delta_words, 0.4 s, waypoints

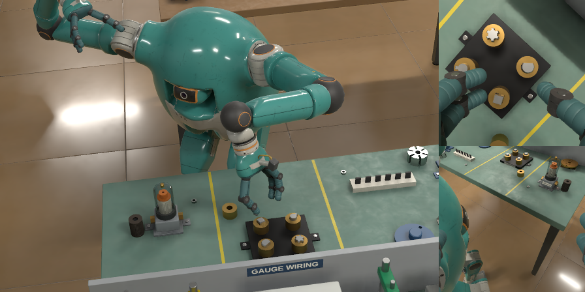R -411 1058 1862, 60 49 -64, -71 -4 -70, 126, tips 0 -75 146, 12 74 147, -12 74 147. L 39 1207 1290, 25 95 -20, -70 3 -72, 49, tips 0 33 145, 12 -33 147, -12 -33 147. Base. Camera 1360, -4 62 78, 100 6 0

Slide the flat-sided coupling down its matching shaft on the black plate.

done
